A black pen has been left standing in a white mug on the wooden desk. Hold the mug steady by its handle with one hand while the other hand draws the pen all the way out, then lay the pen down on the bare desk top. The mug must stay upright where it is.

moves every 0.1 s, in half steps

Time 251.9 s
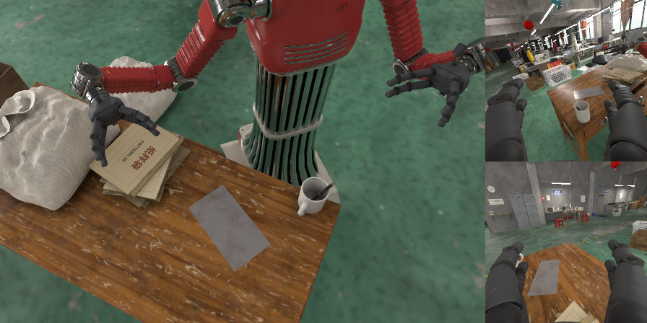C559 R428688377558507419419506442126t518426647i518574647m482574647r482426647e446726471 L603670395420507441444524579126t518574647i518426647m482426647r482574647e644727483

R500498500 L500498500
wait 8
R504498501502500500500 L498498500500500498500
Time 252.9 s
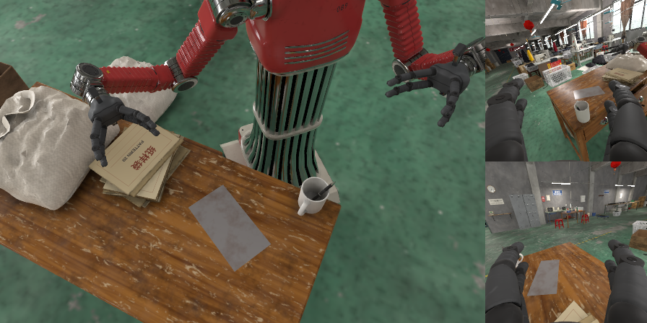C559 R428688377558507419419506442126t518426647i518574647m482574647r482426647e446726471 L603670395420507441444524579126t518574647i518426647m482426647r482574647e644727483

R522500497508500497500t500504500i500496500m500496500r500504500 L490500497499500492500t500496500i500504500m500504500r500496500
R547502490518500496500t500507500i500493500m500493500r500507500 L481504492496500484500t500493500i500508500m500508500r500492500
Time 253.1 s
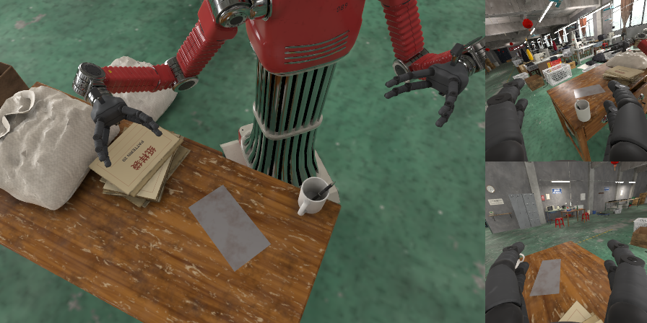C559 R431689377558509419419509442126t518429647i518571647m482571647r482429647e446726472 L602670394420510441445527579126t518571647i518429647m482429647r482571647e645727483

R575502484527500492500t500510500i500490500m500490500r500510500 L472510487495500474500t500490500i500510500m500510500r500490500
R592506482533500490500t500510500i500490500m500490500r500510500 L464514485494502469500t500490500i500510500m500510500r500490500
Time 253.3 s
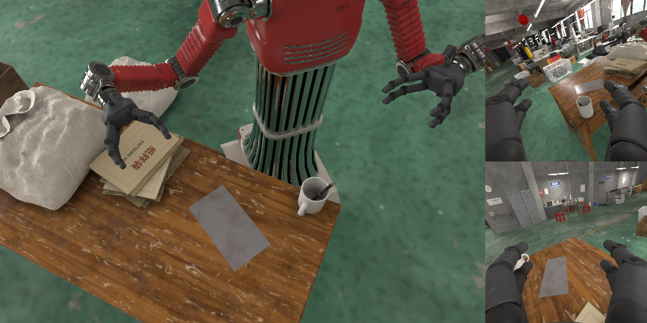C559 R439689375559517421419518444113t518435647i518564647m482564647r482436647e447726474 L599672393421516441448534578113t518565647i518436647m482436647r482564647e646726481

R600508481537502489500t500508500i500490500m500490500r500510500 L460516485493502465500t500491500i500510500m500510500r500490500
R600508479537504489500t500506500i500490500m500490500r500510500 L457518483493504465500t500493500i500510500m500510500r500490500
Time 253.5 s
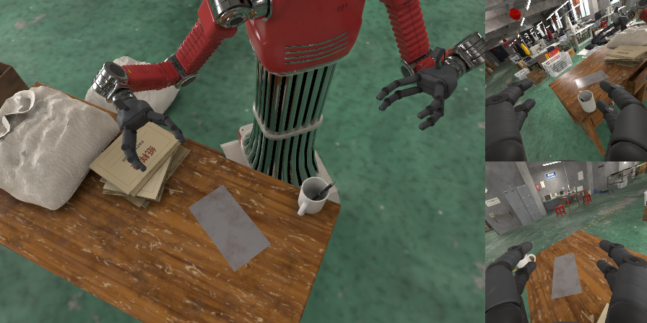C559 R450691372559525423420528448101t518441647i518558647m482558647r482442647e446726475 L594675391423525441454542578101t518559647i518442647m482442647r482558647e648724478

R600508479537506491500t500505500i500489500m500489500r500511500 L457518483493506465500t500495500i500511500m500511500r500489500
R600510479537506491500t500506500i500489500m500489500r500511500e484492482 L459518483493506465500t500495500i500511500m500511500r500489500e506478457
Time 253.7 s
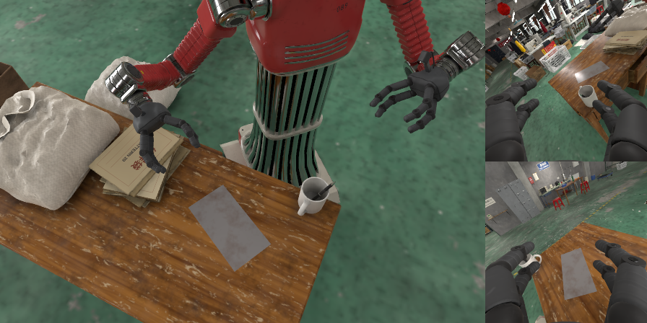C559 R461692370558533426419538454091t518444647i518552647m482552647r482448647e445725476 L590677389426533442462550578091t518556647i518448647m482448647r482552647e649721474

R596510479537506491500t500507500i500489500m500489500r500511500e480492468 L461520483495506464500t500494500i500511498m500511498r500489498e504478455
R592510480537508491500t500508500i500489500m500489500r500511500e476490457 L461520483495508464500t500493500i500511493m500511493r500489493e502476453
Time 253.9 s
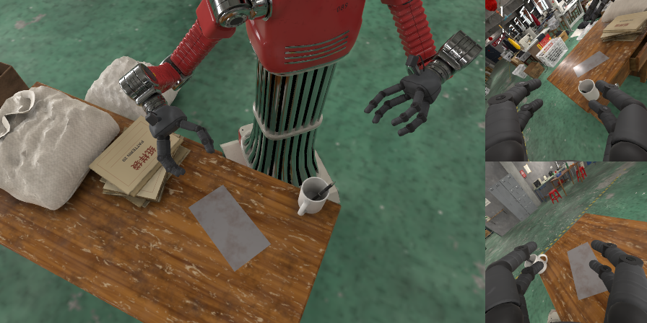C559 R471694368557541429420546462080t518449647i518545647m482545647r482455647e443724472 L586680387429542443471556578080t518552647i518455646m482455646r482545646e649719469

R590512480537510491500t500508500i500489500m500489500r500511500 L461520483495510464500t500492500i500511489m500511489r500489489
R588512480535512493500t500508500i500489500m500489500r500511500 L464522485496510466500t500491497i500511486m500511486r500489486
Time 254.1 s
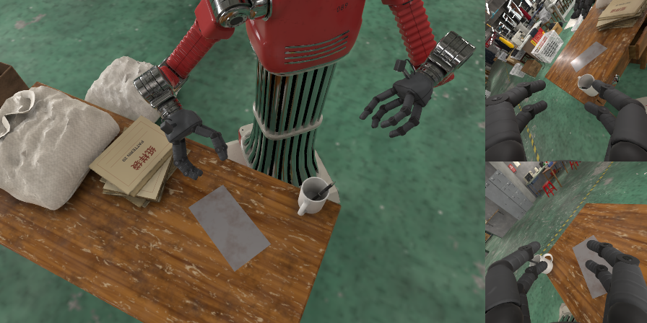C559 R480696366556549433420553472068t518454647i518539647m482539647r482461647e440722467 L582682386433549445481560577067t518547647i518463638m482463638r482537638e650716464

R588512482535512493500t500508500i500488500m500488500r500511500 L464524485498510466500t500491493i500510490m500510490r500490490
R586514483537512493500t500508500i500488500m500488500r500512500 L464524485498512466500t500491490i500505495m500505495r500495495
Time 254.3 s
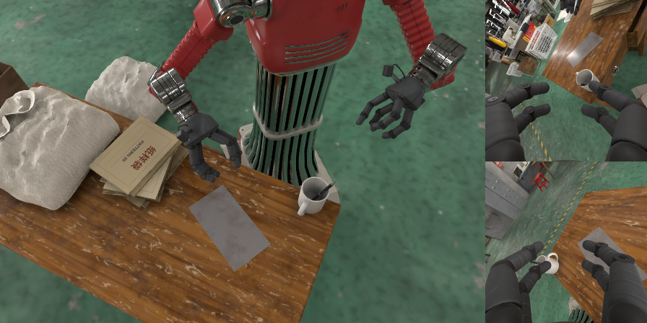C559 R490698364554556437420558483056t518459647i518532647m482532647r482468647e437721459 L578685384437557447492563577054t518540642i518470631m482470631r482530631e650713459

R582514481535514493500t500509500i500495500m500495500r500506500 L466524484498514466500t500491488i500503499m500503499r500497499
R578514482536516495500t500510500i500495500m500495500r500505500e505486402 L466524484498514468500t500491491i500504500m500504500r500496500
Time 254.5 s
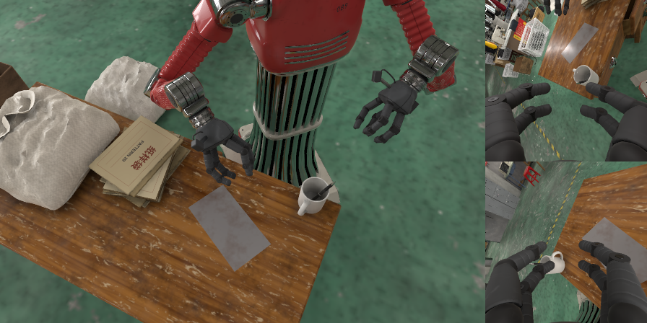C559 R498700362552563442421561495047t518464647i518528647m482528647r482472647e436719449 L575688382442564449504564577047t518534634i518471631m482471631r482529631e649710454

R575516484536516497500t500511500e517488401 L468524484500516468500t500491494
R571518485534518498500t500504499i500493498m500493498r500507498 L470524486500516468500t500497501i500505498m500505498r500495498
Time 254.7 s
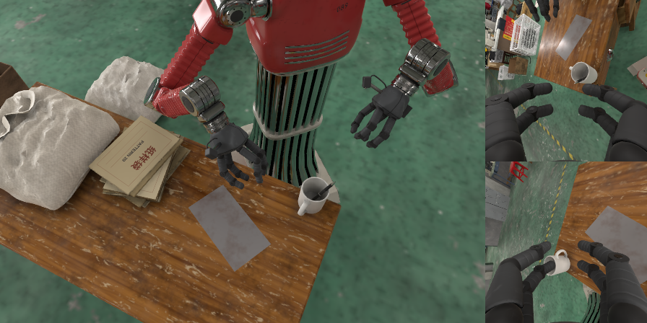C559 R506702360549570448421561508038t518471647i518526647m482526647r482474647e438717439 L572692381447570452516563576039t518528631i518474631m482474631r482526631e648707450

R566518483534518498500t500514496i500478493m500478493r500522493 L470526486502516467500t500495501i500515494m500515494r500485494
R565518486534518498500t500503500i500501500m500501500r500499500 L472526487502518467500t500504499i500499500m500499500r500501500e490462457
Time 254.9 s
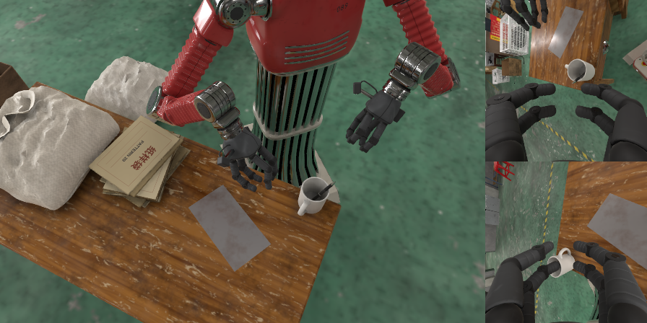C559 R513705358546575453423560520021t518477645i518514644m482514644r482486644e441716429 L569695379453576456527560575030t518527633i518481628m482481628r482519628e646703445

R561520486532520500500i500506502m500506502r500494502e534480423 L472526487502520469500t500501498i500496502m500496502r500504502e497452458
R559522486532522500500r500489503e519466427 L476528487502520469500t500497498i500495502m500495502r500505502e495454460
